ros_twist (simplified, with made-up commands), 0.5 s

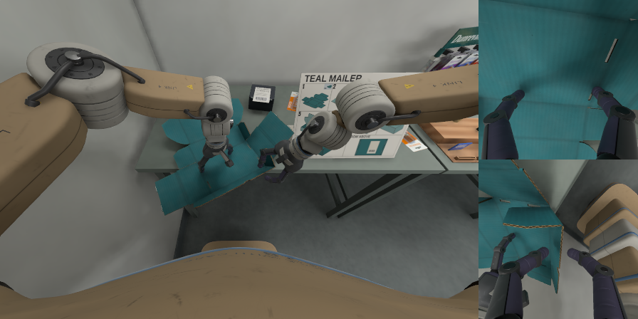R 361 -85 72, 11 44 -89, -82 -46 -33, 29, tips 0 -23 146, 0 22 147. L 437 87 22, 18 12 -98, -62 78 -1, 111, tips 0 64 147, 0 -63 146. Base. Head 0 55. Camera 93 -1 526, 57 0 -82, 0 -100 0

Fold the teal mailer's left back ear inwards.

right_twist: {linear: {x: 0.000, y: -0.024, z: 0.060}, angular: {x: -0.11, y: 0.22, z: -0.56}}
right_gripper: {position: 0.039}
right_thumb: {thumb_x: 0.000, thumb_y: -0.006, thumb_z: 0.000}
right_index: {index_x: 0.000, index_y: 0.008, index_z: 0.000}
left_twist: {linear: {x: 0.000, y: 0.000, z: 0.000}, angular: {x: 0.00, y: 0.00, z: 0.00}}
left_gripper: {position: 0.111}
left_thumb: {thumb_x: 0.000, thumb_y: 0.000, thumb_z: 0.000}
left_index: {index_x: 0.000, index_y: 0.000, index_z: 0.000}
cmd_vel: {linear: {x: 0.000, y: 0.000}, angular: {z: 0.000}}
head: {pan: 0.00, tilt: 0.00}
